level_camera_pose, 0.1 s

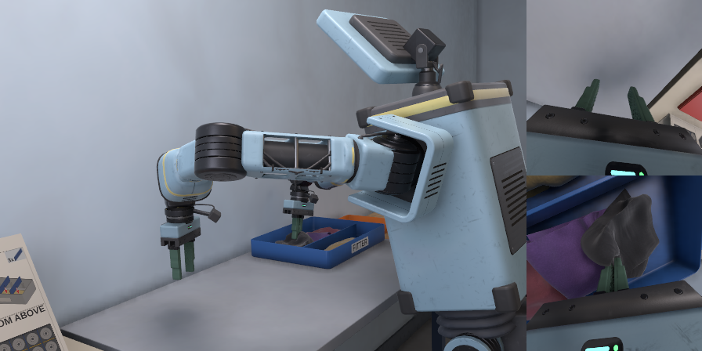R 92 486 1913, -14 97 -20, -70 -24 -67, 3. L -209 400 1294, -1 100 0, -36 0 -93, 51. Base. Camera 534, -1 14 99, 100 5 0
R523622728486597480430476433003 L448600573499600500464500407051 B500500500

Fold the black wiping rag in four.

R522623728486597480430476433004
